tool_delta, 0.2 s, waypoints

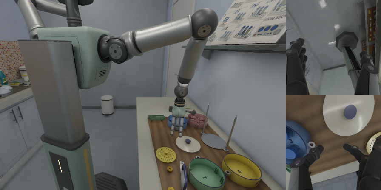R 220 463 686, 0 100 -2, -29 -2 -96, 46, tips 0 -33 145, 23 99 132, 0 31 146, -23 100 132. L -543 64 1180, 0 100 0, 94 0 -34, 126, tips 0 76 145, 23 -74 147, 0 -74 147, -23 -74 147. Base. Camera 1367, 1 35 94, 100 -2 0

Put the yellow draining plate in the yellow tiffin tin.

R489550503498500503501t500499500i500502498m500500500r500503497 L500500500500500500500 B500500500
